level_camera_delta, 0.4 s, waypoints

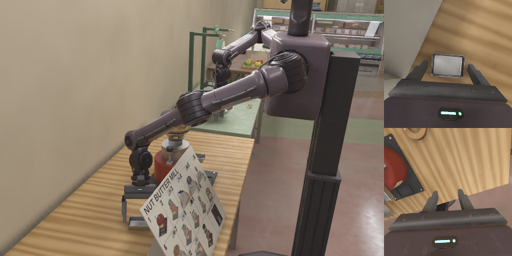R 149 558 1563, 0 100 0, 50 0 87, 48. L -159 754 1008, 3 90 -44, -100 0 -5, 98. Base. Camera 780, 1 37 93, 100 -3 0

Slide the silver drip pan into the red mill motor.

R500500500 L500503499500500500500 B500500500
